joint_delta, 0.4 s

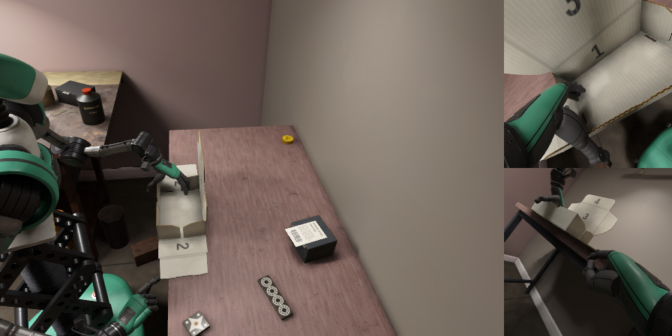R joints -40 9 32 100 129 -60 -114, 268 -336 790, 66 35 -67, 60 30 74, 0, tips 33 78 94, 29 110 121, 5 40 64, -10 38 58, -22 37 55. L joints 29 15 -40 109 20 -92 30, 438 13 885, -19 0 -98, -93 31 18, 96, tips 19 22 118, 21 -115 119, 4 -116 120, -12 -116 116, -28 -113 96. Torso joints 299. Base. Camera 202 -972 1805, 40 67 -63, 88 -48 6

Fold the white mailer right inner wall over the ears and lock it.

R478578508592480551613500t500500500i500501500m500500501r500500500l500500501 L496495506472522501494500t500500500i500500500m495503502r511505501l500499501 B500500500
